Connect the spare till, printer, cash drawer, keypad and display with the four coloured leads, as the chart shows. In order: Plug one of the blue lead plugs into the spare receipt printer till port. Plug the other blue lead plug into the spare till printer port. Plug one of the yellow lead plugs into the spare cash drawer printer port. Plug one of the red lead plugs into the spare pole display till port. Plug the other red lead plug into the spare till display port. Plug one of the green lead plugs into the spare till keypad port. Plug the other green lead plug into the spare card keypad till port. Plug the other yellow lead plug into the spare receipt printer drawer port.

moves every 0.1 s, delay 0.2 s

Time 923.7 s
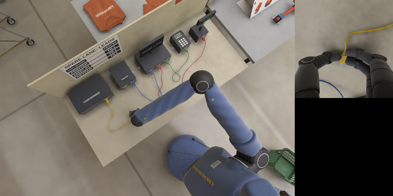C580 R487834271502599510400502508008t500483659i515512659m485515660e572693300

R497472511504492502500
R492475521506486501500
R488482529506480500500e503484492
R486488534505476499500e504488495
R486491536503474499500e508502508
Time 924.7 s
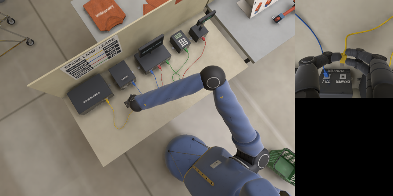C580 R477819300491599514416500445008t500483659i515512659m485515660e581683302

R484507524498495499500
R488505517
R492503511500499500500e494517503
R496501507e496517505
R498501504e497515505
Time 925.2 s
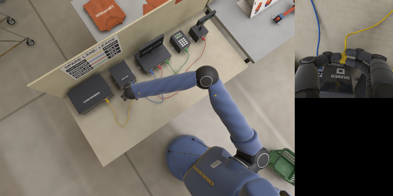C580 R469823314492599507424499435008t500483659i515512659m485515660e579694306

hold
R499499499
hold
hold
R500499499500499500500
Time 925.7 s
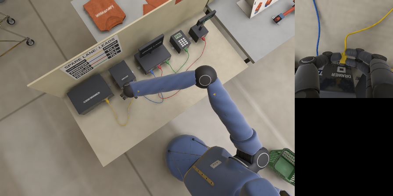C580 R468824316492599507425499434008t500483659i515512659m485515661e578698308

hold
hold
hold
R499499500
R497500501
R496500502
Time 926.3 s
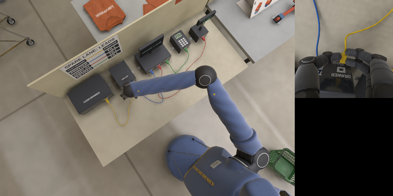C580 R468824316492599507425499434008t500483659i515512659m485515661e578698308

R496500503501500501500
R497500503
R497500502
R497499502500500501500
R497499502
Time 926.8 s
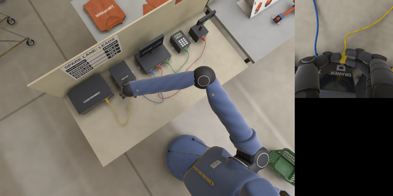C580 R466825318491599508425498434008t500483659i515512659m485515661e577699308

R498499502
R498499501
R499498501
R499498501
R499498502
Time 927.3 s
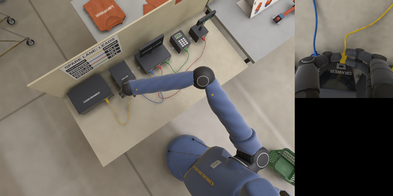C580 R464825319490599508425498434008t500483659i515512659m485515661e577700308

R498499502
R498499501
R498499501
hold
hold
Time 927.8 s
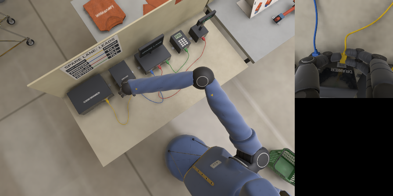C580 R464825321490599508425498434008t500483659i515512659m485515660e576701308

hold
R498499501
R497498502
R497498503
R497499504
R496499505
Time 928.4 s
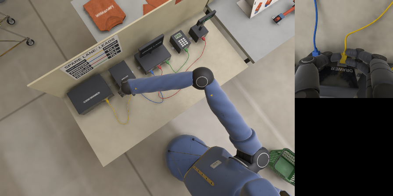C580 R463825322490599508425498434008t500483659i515512659m485514660e576701307

R495499505
R495499505
R496499504
R496498505
R500499499
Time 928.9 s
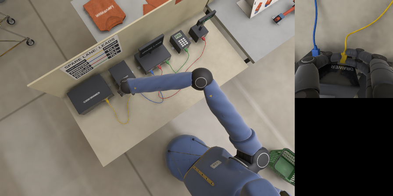C580 R462825323490599508425498434008t500483659i515512659m485514660e575702307

hold
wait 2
R499498499500500500500
hold
hold
R500498498
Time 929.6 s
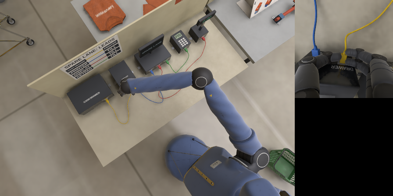C580 R462825323490599508425498434008t500483659i515512659m485514660e575702307

hold
R501498498
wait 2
Rt500516490m500485492
Rt500509494i500495496m500492495
Rt500498498i500506499m500503498
Rt500492500i500511500m500509499
Rt500491500i500512501m500510500
R500498498t500493501i500508502
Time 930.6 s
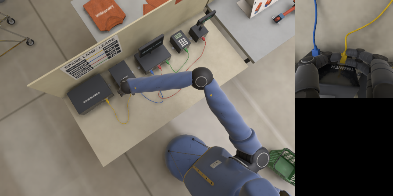C580 R462825323490599508425498434012t500481658i515515659m485516660e575702307

Rt500498501i500503501m500503501
hold
Rt500501500
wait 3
R501487497
R503473495
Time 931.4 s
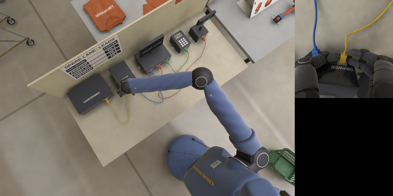C580 R462825323490599508425498434027t500474659i515524660m485525660e575702307

R508463488502501502500
R512463482502501504500e521476505
R509476486501501503500
R503492494
R499501499500500500500
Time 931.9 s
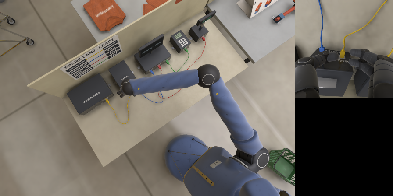C580 R465812318487599510424496435027t500474659i515524660m485525660e582692308

hold
hold
hold
R501498498
R501499498
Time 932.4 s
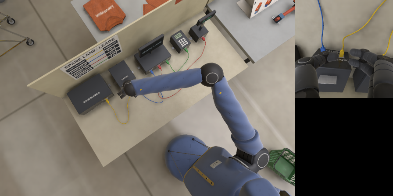C580 R466810317485598510424496435027t500474659i515524660m485525660e584691309

R501498498
hold
hold
hold
R508491488501501502500t500491500i500508500m500508500
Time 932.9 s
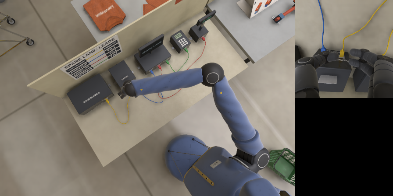C580 R466810317485598510424496435027t500474659i515524660m485525660e584691309

R516482476503501505500t500487505i500517509m500516509
R522474468504502508500t500482515i500519516m500519516e530481509
R525470464504502509500t500476517i500524516m500524516e532479508
R527470461504503509500i500516509e531479506
R525471461504503509500m500509503e527480503
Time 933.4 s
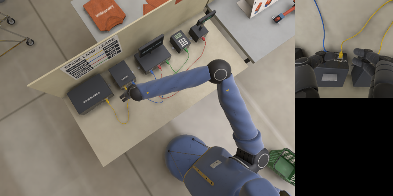C580 R472803309479597515423493436055t500462665i515539669m485539669e593685311

R522475466504502507500t500495501m500503500
R518478472503501506500t500499499
R513485479502501504500
R509490487501501502500
R504495493
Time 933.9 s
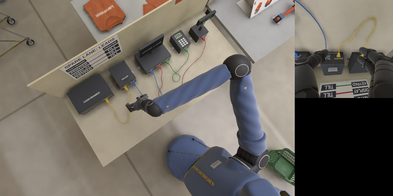C580 R484789291464590524423486438090t500442677i515555678m485555678e607674312

R501497497500500500500
hold
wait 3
R499499498
hold
hold
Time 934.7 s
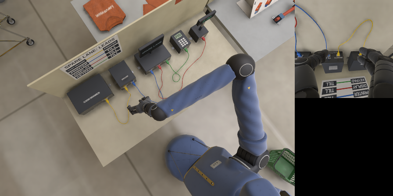C580 R486786287463589525422485439089t500443676i515555678m485555678e609672312

hold
hold
hold
hold
hold
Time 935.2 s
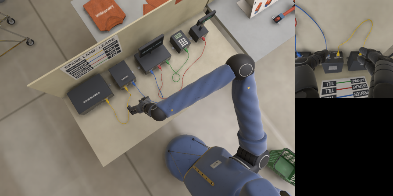C580 R486787287463589525422485439089t500443676i515555678m485555678e608672312

hold
hold
hold
hold
